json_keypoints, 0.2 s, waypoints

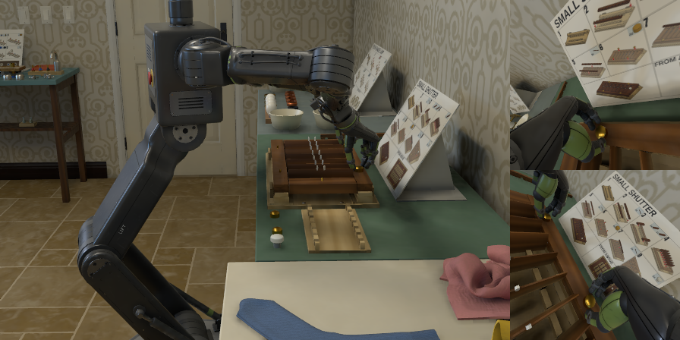R 480 -139 72, 1 0 -100, 96 29 1, 29, tips 13 24 124, 24 68 126, 6 68 125, -9 41 61, -21 39 55. L 546 111 74, 1 0 -100, -96 -28 -1, 24, tips 16 -26 124, 23 -68 126, 6 -61 123, -10 -40 58, -22 -40 52. Base. Camera -207 -1700 588, 23 93 -30, 97 -25 -2
{"right": {"points": [478.9, -139.1, 191.7, 457.1, -145.9, 71.4, 503.8, -132.0, 72.1], "thumb": [12.6, 24.4, 124.1], "index": [24.2, 68.2, 125.9], "middle": [6.3, 67.9, 125.5], "ring": [-9.5, 40.8, 60.8], "little": [-21.1, 38.7, 54.9]}, "left": {"points": [544.6, 110.6, 194.3, 525.2, 104.6, 74.0, 567.0, 116.7, 74.5], "thumb": [15.9, -25.7, 123.8], "index": [23.3, -67.7, 125.5], "middle": [5.7, -60.8, 123.3], "ring": [-9.8, -40.4, 57.5], "little": [-22.0, -40.5, 52.2]}, "base": [0.0, 0.0, 0.000]}

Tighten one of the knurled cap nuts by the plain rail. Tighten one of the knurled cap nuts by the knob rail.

{"right": {"points": [479.6, -140.7, 186.5, 460.3, -150.4, 66.1, 501.8, -126.8, 66.9], "thumb": [13.6, 25.5, 124.1], "index": [24.2, 67.2, 124.9], "middle": [6.2, 68.1, 125.7], "ring": [-9.5, 40.8, 62.8], "little": [-20.7, 39.1, 57.1]}, "left": {"points": [544.6, 109.9, 188.1, 525.2, 99.8, 67.9, 564.9, 122.4, 68.3], "thumb": [16.1, -25.3, 123.7], "index": [23.3, -67.1, 125.5], "middle": [5.7, -66.8, 125.3], "ring": [-9.8, -39.4, 61.5], "little": [-21.0, -39.5, 57.2]}, "base": [0.0, 0.1, 0.000]}
